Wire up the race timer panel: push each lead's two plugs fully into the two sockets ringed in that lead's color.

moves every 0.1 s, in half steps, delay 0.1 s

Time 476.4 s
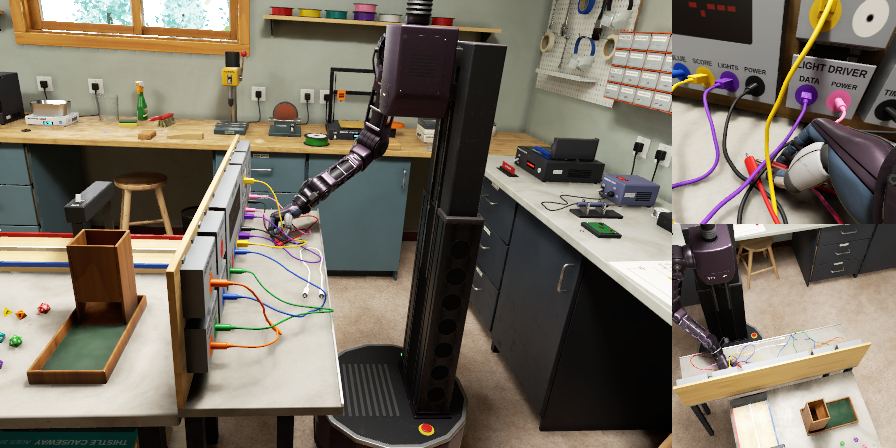C522 R465649586490583444401491505003t517528605i513549606m505536562r492533556l482533550e535588652

R501506499t497514495i503485494m500500497r500500497l500500498
R503498503t497517494i503482493l501500498
R504492517500502500500l501500498
R506488535500504500500t498514495i503485494m500500497r500500498l501500498
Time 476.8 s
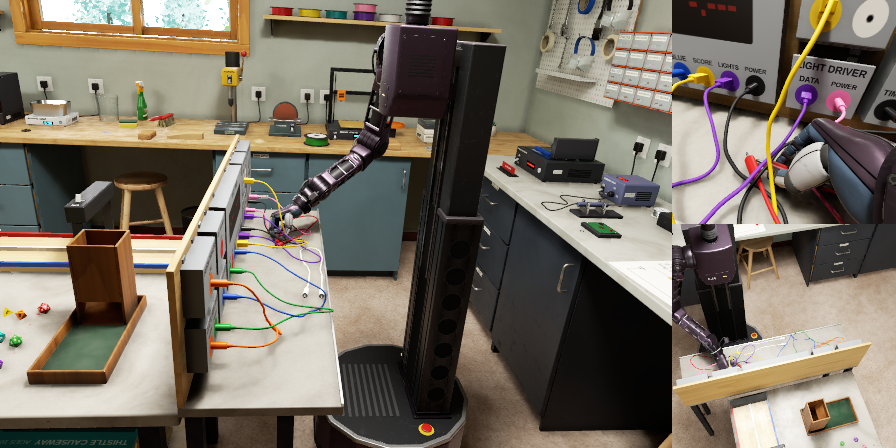C522 R466649586490583445401491505001t516529604i513548606m505537560r492533553l482533548e536588653

R509490550500506500500t498510497i502490496r500500498
R509494559500508500500t498508498i501491497m500500497r500500498l500500498
R512496562500512500500t499508498m500500497r500500498l500500498e530486532
R516494560500516500500e540488527
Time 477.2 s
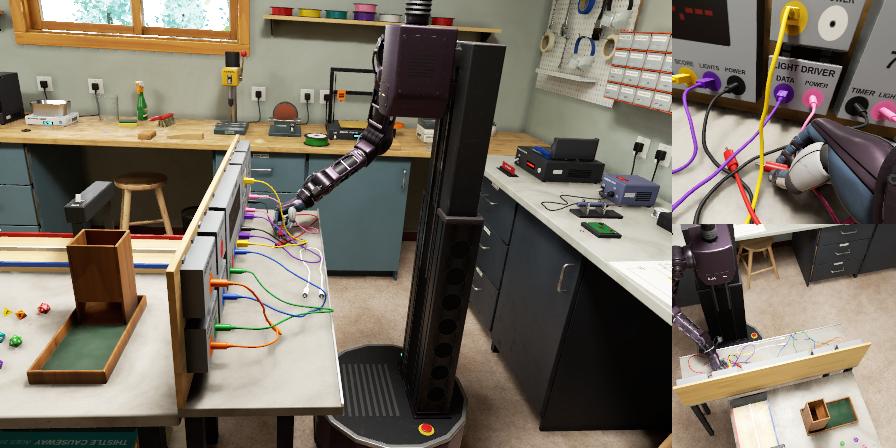C522 R467647597487583445401492510002t513528605i513549606m505537557r492533551l483533546e540586659

R520492558500520500500m500501498r499501499l500501499e551490521
R526488555500520500500
R522474541500518500500
R516456525500514500500r500501499
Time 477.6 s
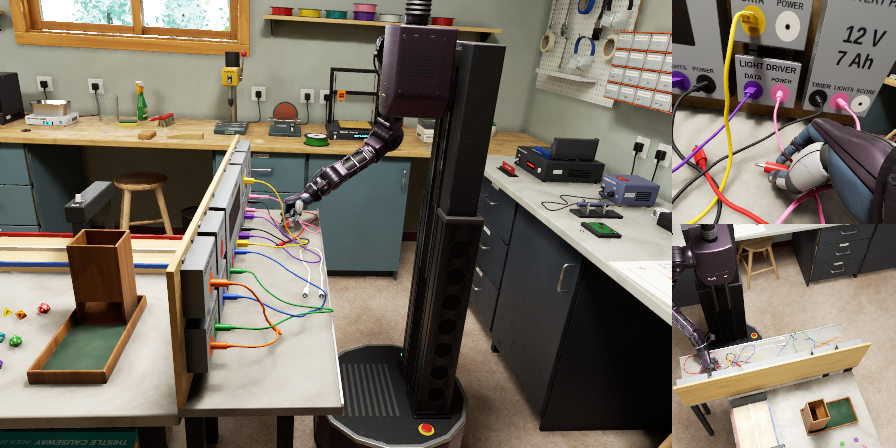C522 R471645609481583447403492523003t513528605i513548606m505538555r492534549l482534545e549583664

R508452509501510501500
R504460504r500501499
R503476500500502500500
hold
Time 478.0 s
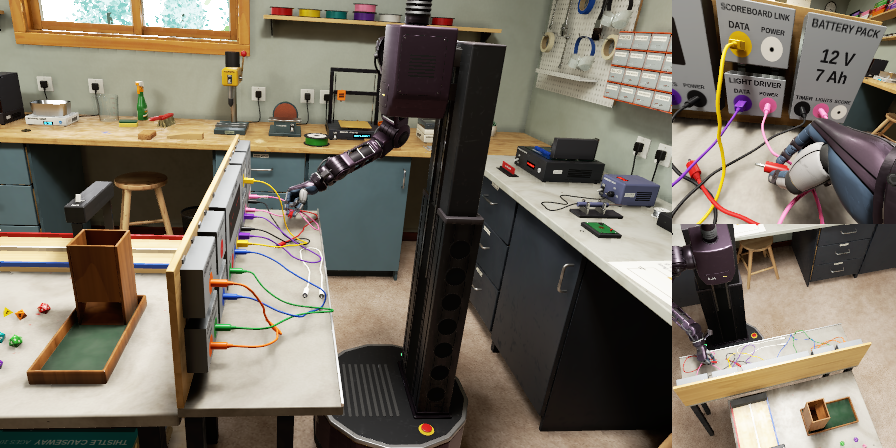C522 R473637611477583449405491528003t513528605i513548606m505538555r492535549l482534545e554581667

R499498499
hold
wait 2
R501492501500506500500
R503482503500512500500
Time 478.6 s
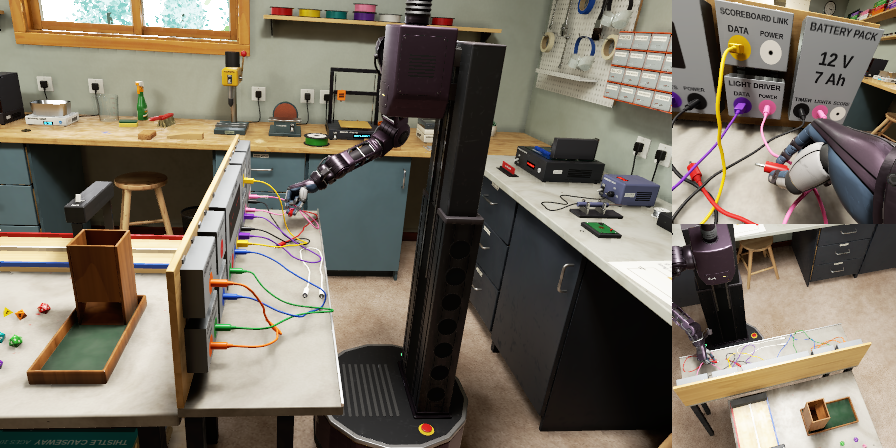C522 R473636611477583449405492529003t513527605i513548606m505538555r492535549l482534545e554580668

R506468508500522500500
R511460515501530501500e539502481
R513462522501536501500
R513470525500540500500t500510497
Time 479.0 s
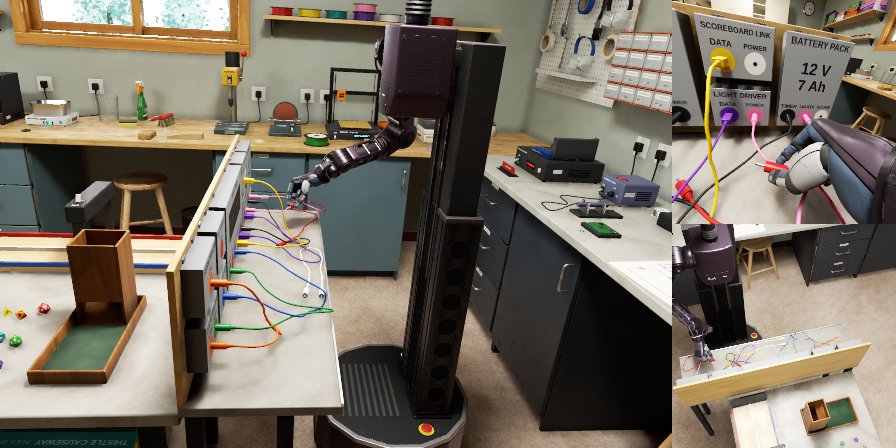C522 R474629614469583453411491544003t513528605i513548606m505538555r492535549l482534545e560581666

R511480526500540500500t501511497i502489497l500501499
R513486528501540499500t501513496i502488496m500500499r500501499
R511490526500540500500t501514496i503486495
R513490528500540500500t501512496i502488495m500500499r500501499l500500499
